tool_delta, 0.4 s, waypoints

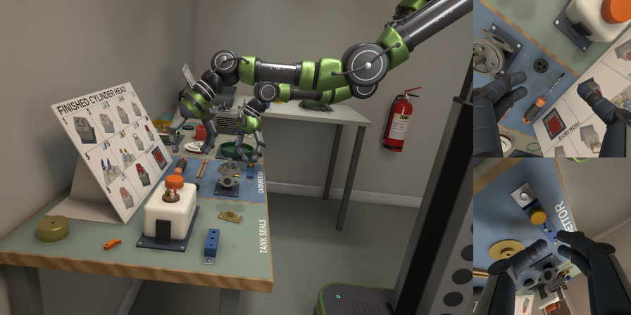R 80 373 1041, 12 85 -52, 87 -34 -35, 13, tips 0 -15 146, 12 14 147, -12 14 147. L -100 290 844, -8 100 -5, -86 -10 -50, 69, tips 0 44 143, 12 -42 145, -12 -42 145. Base. Camera 426, 3 34 94, 100 -9 0

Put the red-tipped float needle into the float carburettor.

R510492519500500500499t500500500i500500500m500500500 L500500500500500500499t500499500i500500500m500500500 B500500500
